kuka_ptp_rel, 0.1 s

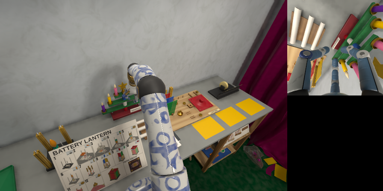R joints 15 51 3 63 1 55 -14, 687 -143 225, 20 0 -98, 98 0 20, 35, tips 0 -26 146, 22 13 146, -22 13 147. Torso joints 581. Base. Camera 17 113 858, 68 -34 -65, -45 -89 0

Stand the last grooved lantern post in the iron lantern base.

PTP_REL {A1 -0.02, A2 0.07, A3 -0.01, A4 -0.10, A5 -0.01, A6 0.05, A7 0.02}
GRIP(35.3)
SET_base({forward 0.1, left -27.4, turn_left 0.01})
